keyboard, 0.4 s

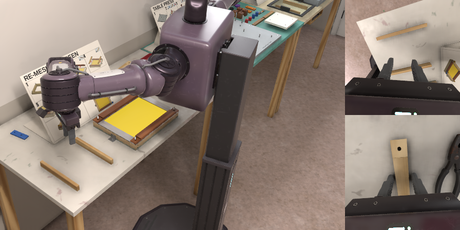R 99 1117 1715, 0 100 0, 58 0 81, 42. L -304 963 1099, 0 100 0, -56 0 83, 42. Base. Camera 1131, 4 61 79, 100 -7 0

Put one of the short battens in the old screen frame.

R> f1 x40
